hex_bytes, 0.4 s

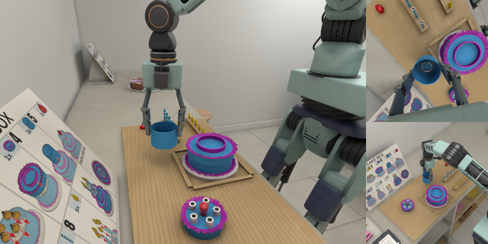R -49 258 536, -1 100 0, 100 1 -4, 76. Base. Camera 383, 1 40 91, 100 -2 0

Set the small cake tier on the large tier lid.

829C8670F80080080078B800800800
